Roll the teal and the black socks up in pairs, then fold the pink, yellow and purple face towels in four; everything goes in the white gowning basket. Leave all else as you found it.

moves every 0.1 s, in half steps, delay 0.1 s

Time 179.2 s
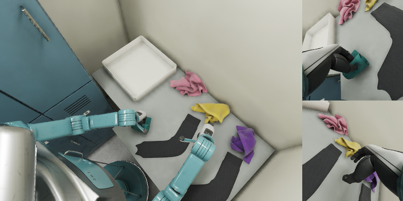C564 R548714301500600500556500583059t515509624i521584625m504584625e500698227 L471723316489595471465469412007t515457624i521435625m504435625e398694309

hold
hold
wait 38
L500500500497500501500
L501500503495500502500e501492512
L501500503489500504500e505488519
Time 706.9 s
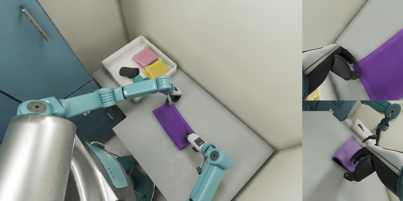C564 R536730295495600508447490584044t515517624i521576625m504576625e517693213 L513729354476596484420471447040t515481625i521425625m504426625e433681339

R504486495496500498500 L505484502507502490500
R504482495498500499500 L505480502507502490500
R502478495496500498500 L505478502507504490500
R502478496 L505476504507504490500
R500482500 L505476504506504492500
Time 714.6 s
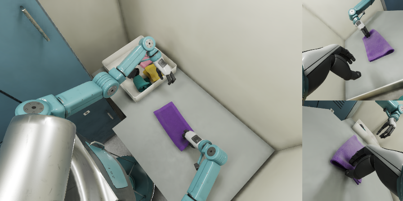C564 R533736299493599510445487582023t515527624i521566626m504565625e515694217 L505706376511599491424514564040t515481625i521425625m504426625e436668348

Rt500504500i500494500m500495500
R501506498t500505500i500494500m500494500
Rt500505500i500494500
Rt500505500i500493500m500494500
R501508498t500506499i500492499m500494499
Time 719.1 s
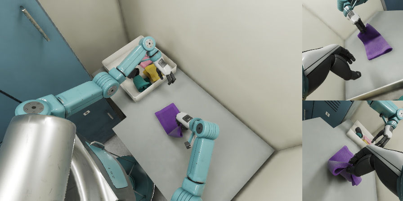C564 R523714315499600500444499583004t516535625i522553626m504554625e521685232 L505706376510599491424514564040t515481625i521425625m504426625e436668348

R472492540495500496500t503531487i497480491e493482541
R472498540495500496500
R473508541495500498500t503532486
R473516541495500498500i498479490
R474524539495500496500
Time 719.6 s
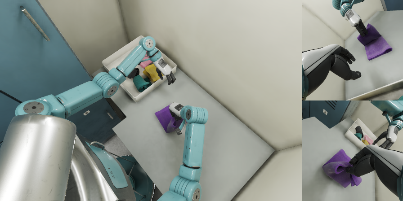C564 R516712326503600495444506583003t515534625i521552626m503553625e519680243 L505706376510599491424513564040t515481625i521425625m504426625e436668348

R475526537495500496500
R477530532497500497500e483486530
R480530531497500497500m502491495e491482525
R482534527e492482523
R482536525e491484520
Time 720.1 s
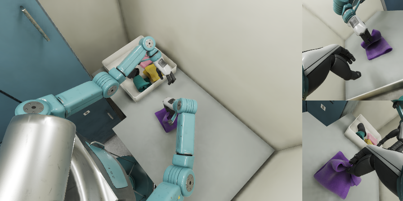C564 R509720335506599490444511582003t515534625i522552626m504553625e514676252 L505706376511599492424514564040t515481625i521425625m504426625e436668348

R485538520500500500500e492486518
R489536515e492488518
R493528512498500499500e490490513
R497518507e494492508
hold
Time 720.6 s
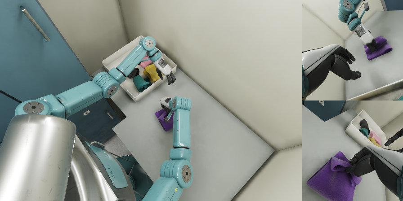C564 R506729340506599489444513582003t516534625i522552626m505553625e512672257 L505706376510599491424514564040t515481625i521425625m504426625e436668348

hold
R500500500
hold
hold
R499500502502500501500t503532486i497480491m499491496
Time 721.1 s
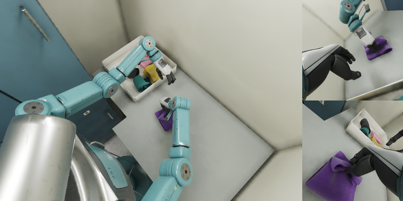C564 R506730341507599489444513582003t516534625i522552626m505553625e511671258 L505706376511599491424514564040t515481625i521425625m504426625e436668348

Rt501521492i498490495m499499498
R498500504504502502500t500500498i499510500m499512500e509496495
R496498505505502502500t500485500i499522500m500520501e511496494
R495496507507500503500t500481500i500520500e509498495
R496496509507500503500t500483500i500517499m501513500e506498496
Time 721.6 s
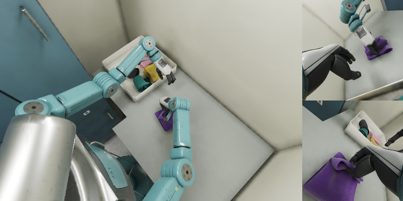C564 R505729342505600492445509583025t515527625i521567626m504568625e513671257 L505706376511599491424514564040t515481625i521425625m504426625e436668348

R496496509507500505500t500493500i500507500e505498498
R494494508507500505500t500499500i500502500m500503500e505498498
R493496510507500503500e505498498
R493496512509500504500e503498499
R493496512507500505500e500496500
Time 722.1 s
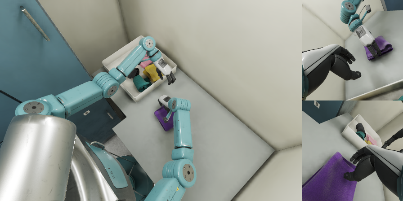C564 R503728344502600499444502583045t515517625i521577626m504577625e514670256 L505706376511599491424514564040t515481625i521425625m504426625e436668348

R491494511507500505500e501496503
R490492513507500505500e502496501
R493492512507500505500e502496501
R493490512507500505500e502494501
R493486510507500505500e504494502
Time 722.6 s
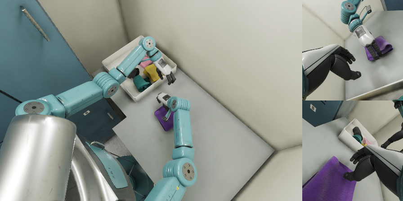C564 R501727348497600505445494583044t515517625i521577626m504577625e515669257 L505706376510599491424514564040t515481625i521425625m504426625e436668348

R494482508e506492501
R495480507504500502500e509490500
R496478505e512488499
R499478502e512486497
R501480498e512488499
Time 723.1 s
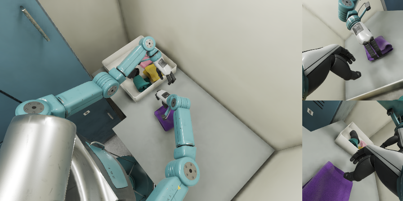C564 R500721350495600509445490583044t515517625i521577626m504577625e516667257 L505706376511599491424514564040t515481625i521425625m504426625e436668348

R501478498
R501478498
R503478497498500499500
R504480495
R504482495
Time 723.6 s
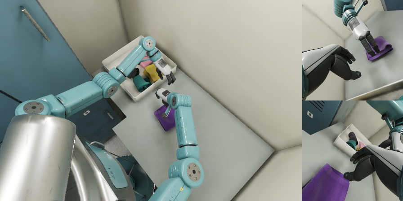C564 R500716349495600508445491583044t515517625i521577626m504577625e519664256 L505706376511599491424514564040t515481625i521425625m504426625e436668348

R503486497
R502490496
hold
hold
hold
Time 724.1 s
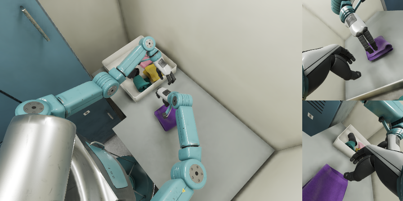C564 R501713348495600508445491583044t515517625i521577626m504577625e521663255 L505706376511599491424514564040t515481625i521425625m504426625e436668348

hold
R496498500
R490494498501502503500e498512495
R485488495504504506500e497526488
R488484493506506507500e493536482
R495478491508508508500e491542476
R508472491509516508500e489550471
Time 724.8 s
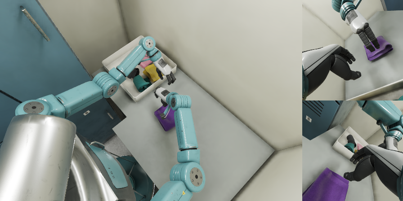C564 R498711348492599510447487584044t515517625i521577626m504577625e520668253 L505706376511599491424514564040t515481625i521425625m504426625e436668348

R528468486510524507500e485556465
R554468478511532505500e481558459
R581472466509540504500e480558452
R605478450507550503500e477558448
R623486434504558502500e472556444
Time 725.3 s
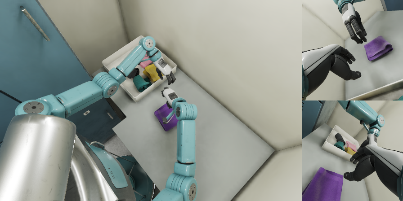C564 R509703343491597522470476592044t515517625i521577626m504577625e516682243 L505706376511599491424514564040t515481625i521425625m504426625e436668348

R634496415500562500500e470552443
R635504397498564499500e470546443
R629512386496564498500e471540446
R613514382495560498500e473532451
R593514388492552499500e476526459
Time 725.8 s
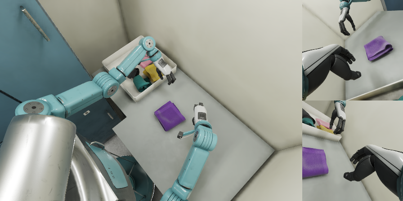C564 R543702319503597525524475594044t515517625i521577626m504577625e509695228 L505706376511599491424514564040t515481625i521425625m504426625e436668348

R570510406492542499500e481518470
R545508432495530498500e485512478
R523504462496518498500e492506488
R508502486e497502497
hold
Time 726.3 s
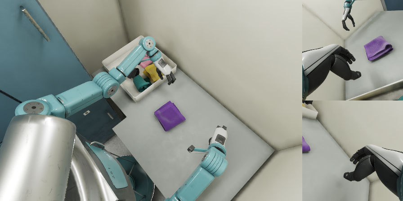C564 R560704296512598518555479581044t515517625i521577626m504577625e504700220 L505706376511599491424514564040t515481625i521425625m504426625e436668348

hold
hold
hold
L501502494t500506500i500495500m500494500
L501504487498502499500t500511500i500489500m500489500
L499506478t500514500i500486500m500486500e488518497
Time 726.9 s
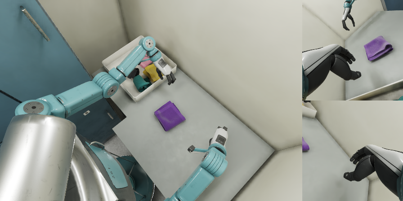C564 R560704296512598517555479581044t515517625i521577626m504577625e504700220 L505706376511599491424514564042t515482625i521424625m504424625e436668348

L498508471500504500500e479526497
L498514464500506500500e478530495
L500516461500506500500e482528492
L498518460500506500500e479526493
L497518462500506500500e478524495
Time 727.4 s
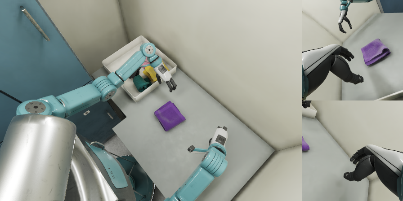C564 R560704296512598517555479581044t515517625i521577626m504577625e504700220 L505709368510599491427514567070t515495625i521411625m504411625e432675346

L497520462498506499500e480522496
R500500500 L499522462498506499500e484520491
L498522464500506500500
L498522464500506500500
L498524464e485516495
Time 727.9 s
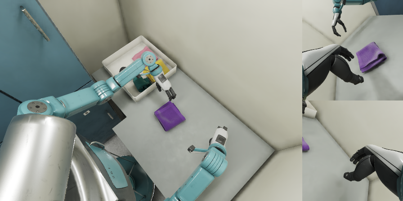C564 R560704296512598517555479581044t515517625i521577626m504577625e504700220 L504714357510599490431514571070t515496625i521411625m504410625e427681344

L497526466498504499500
L497526466
L498528464500502500500
L498530464500502500500
L498532469500502500500
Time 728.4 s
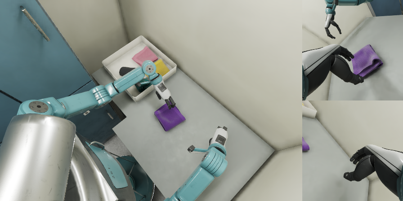C564 R560704296512598517555479581044t515517625i521577626m504577625e504700220 L504721348510599490433514573070t515496625i521411625m504410625e424686341

L499534478
L499534487500502500500e493506497
L500536491e493500506
L499534497e496500505
L501526498
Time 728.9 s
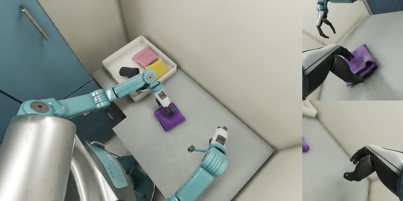C564 R560704296512598517555479581044t515517625i521577626m504577625e504700220 L503730343509599489434514574070t515496625i521411625m504410625e422689338

L501518498
hold
hold
hold
L500502500
L500504500
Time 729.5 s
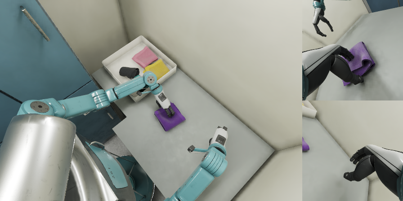C564 R560704296512598517555479581044t515517625i521577626m504577625e504700220 L503734342510599489434514574070t515496625i521411625m504410625e422689338

L500504500
L500504500
L500504500
L501504498m500499500
hold
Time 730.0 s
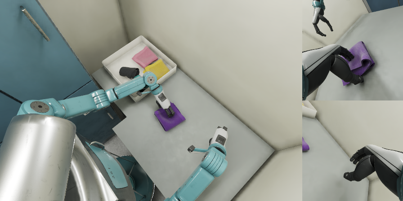C564 R560704296512598517555479581044t515517625i521577626m504577625e504700220 L503735342510599489434514574070t515496625i521411625m504410625e422689338

hold
L500502500
Li500499500
hold
hold
L500504500
L500506500t501501500
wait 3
Lt500496500i500504500m500505500
hold
L500506500498500499500i500505500m500505500
Lt500496500i500505500m500505500
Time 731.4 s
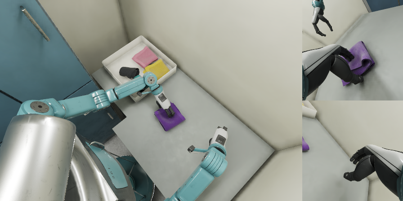C564 R560704296512598517555479581044t515517625i521577626m504577625e504700220 L504735342510599489434515574066t515494624i521413625m504413625e422689338

L499506502498500499500t500496500i500505500m500505500
L499508502496500498500t500495500i500505500m500505500
Lt500495500i500505500m500505500
L498508499498500499500i500505500m500505500
L498506499496500498500t500495500i500505500m500505500
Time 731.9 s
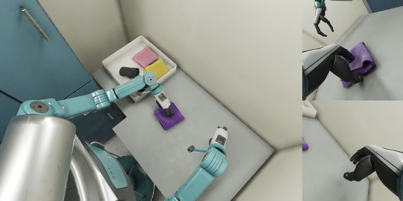C564 R560704296512598517555479581044t515517625i521577626m504577625e504700220 L504735342511599488434517574058t515492624i521419625m504419625e422689338

L497506501497500497500t500495500i500505500m500505500
L497506501497500497500t500495500i500505500m500505500
L497508501496500498500t500495500i500505500m500505500
L499508502496500498500t500495500i500505500m500505500
L500506500497500497500t500495500i500505500m500505500
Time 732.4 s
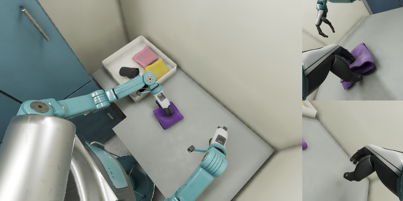C564 R560704296512598517555479581044t515517625i521577626m504577625e504700220 L504735342513598485435520573049t515488624i521424626m504425625e422689338

L500506500495500496500t500495500i500506500m500505500
L498506499495500496500t500495500i500506500m500505500
L497508501495500496500t500495500i500506500m500505500
L497508501493500495500t500495500i500506500m500506500
L497506501493500495500t500495500i500507499m500506499
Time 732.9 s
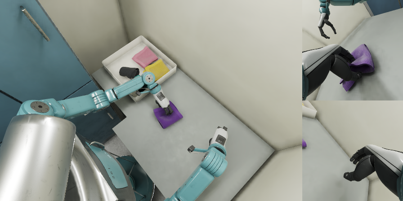C564 R560704296512598517555479581044t515517625i521577626m504577625e504700220 L504734342517597482436525573037t515483624i521431626m504431626e421689338

L497508501493500495500t500495500i500507499m500506499
L499508502493500495500t500495500i500506500m500506500
L497508501492500494500t500495500i500505500
L498508499492500494500t500495500i500506500m500505500
L498508499493500495500t500495500i500508499m500506499
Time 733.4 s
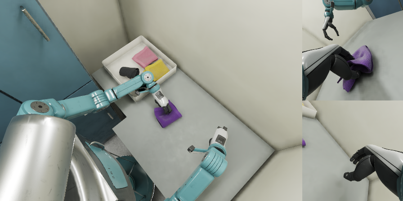C564 R560704296512598517555479581044t515517625i521577626m504577625e504700220 L503734342522595476437532571025t515478624i521438626m504437626e421690337

L498508499493500495500t500495500i500508499m500507499
L497506501t501494500i500508499m500506499
L499508502496500498500t501497500i500504499m500506499
Li500504499m500502499
Lt501487497i499511496m500506497
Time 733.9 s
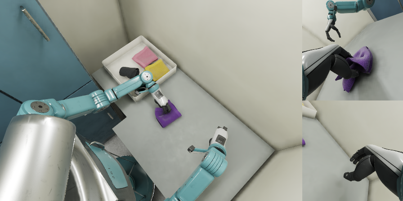C564 R560704296512598517555479581044t515517625i521577626m504577625e504700220 L504734342525593472438537569018t515475625i522442627m504442626e421690337

L498508499t502476493i498518493m500509496
L498506499t503469489i498523490m501512495
hold
Lm501511495
Lt504472490i499522490m500511495
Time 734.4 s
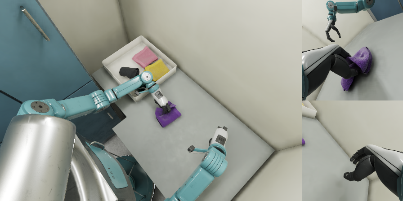C564 R560704296512598517555479581044t515517625i521577626m504577625e504700220 L504734342525593472439538569011t514471624i520445626m505444626e421690337

hold
Lm500512494
Lt504471489i497522490
hold
Lm502512495
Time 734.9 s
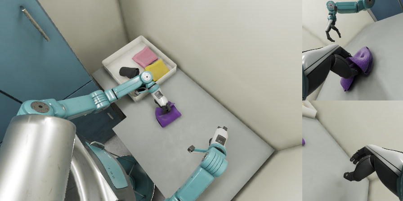C564 R560704296512598517555479581044t515517625i521577626m504577625e504700220 L504734342525593472439538569010t514471624i521446626m503444625e421690337

Li498523490
hold
Lt504470489m501512495
Lt504469488m500513494
Lt504468488i497523489
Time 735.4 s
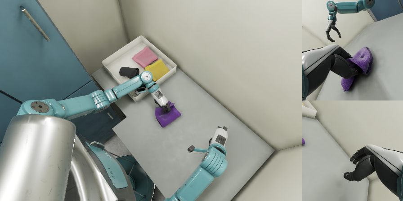C564 R560704296512598517555479581044t515517625i521577626m504577625e504700220 L504734342525593472439538569010t514472624i521447626m505445626e421690337

hold
hold
L499500502500500500500
L499498502
L500492500
L501484498
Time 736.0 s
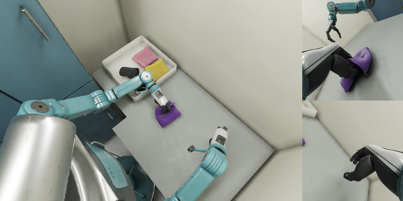C564 R560704296512598517555479581044t515517625i521577626m504577625e504700220 L504733342525592471439538569010t514472624i522448626m502446626e421690337

L502476496502498501500
L503472497
L504470495500496500500
L504470495
L505474493500496500500
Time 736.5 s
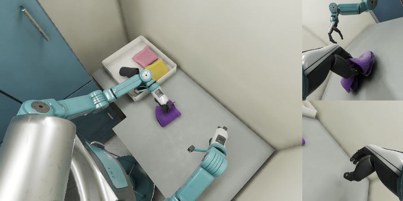C564 R560704296512598517555479581044t515517625i521577626m504577625e504700220 L504727341525593473437537568010t514472624i522448626m502446626e419690337

L505476493
L504484495
L503490499498498499500
L503494499
hold
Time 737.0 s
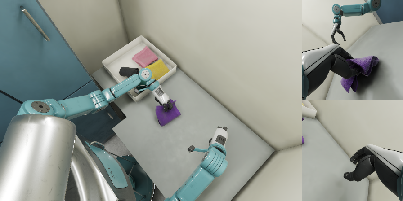C564 R560704296512598517555479581044t515517625i521577626m504577625e504700220 L505722340526593473436537567010t514472624i522448626m502446626e419691337

hold
hold
hold
hold
L499494502502498501500
L501488503502496501500
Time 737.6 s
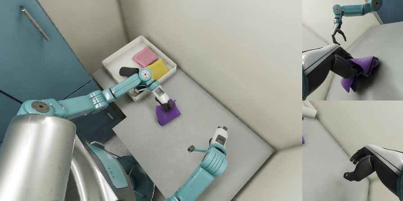C564 R560704296512598517555479581044t515517625i521577626m504577625e504700220 L505722340526593473435538566010t514472624i522448626m502446626e419691337

L502478505500494500500
L503470508500490500500
L504464511502488501500
L505460513502486501500t505467488
L505458513502484501500
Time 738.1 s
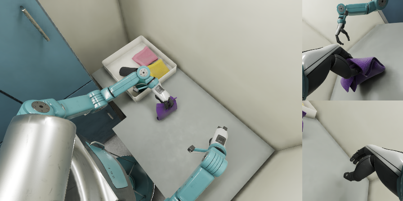C564 R560704296512598517555479581044t515517625i521577626m504577625e504700220 L506716342527593476431536562010t513472624i522448626m502446626e417691338

L505460513500484500500m503512494
L502460514500482500500
L501460518500480500500m502513494
L500462520499480502500
L500462520499480502500
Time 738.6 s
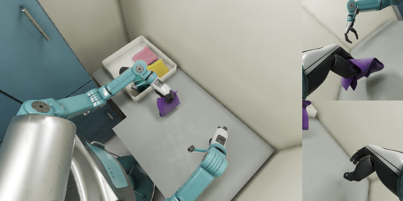C564 R560704296512598517555479581044t515517625i521577626m504577625e504700220 L507705346530593481421535551010t513472624i522449626m505445627e416690340

L497462521502480501500
L497462523502480501500
L497466523500480500500
L496470520500484500500
L495480515502488501500
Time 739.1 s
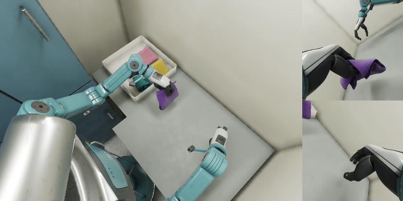C564 R560704296512598517555479581044t515517625i521577626m504577625e504700220 L507695352532594487413535535009t511472624i522449626m505445627e414689342

L498486510502492501500i496521490
L500492504500496500500
hold
Lt508466488i496521490m499515493
hold
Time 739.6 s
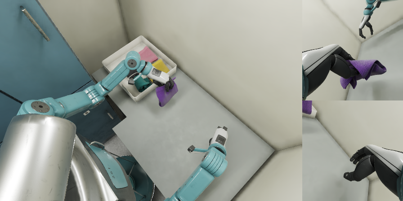C564 R560704296512598517555479581044t515517625i521577626m504577625e504700220 L506691355533594490411534530009t510472624i522450626m505445627e414688343

Lt508465487i496521489
Lt509463487
hold
hold
hold
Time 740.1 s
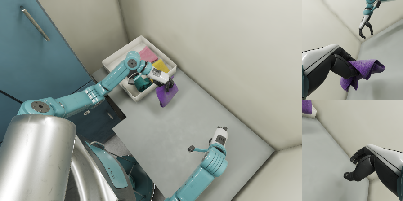C564 R560704296512598517555479581044t515517625i521577626m504577625e504700220 L506691354532594490411534530009t509473625i522451625m501447627e414688343

Lm504514493
hold
hold
hold
hold
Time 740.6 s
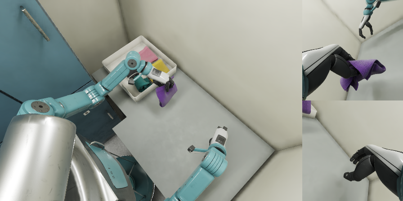C564 R560704296512598517555479581044t515517625i521577626m504577625e504700220 L506691354532594490411534530009t509473625i522451625m501448627e414688343

hold
hold
hold
hold
hold
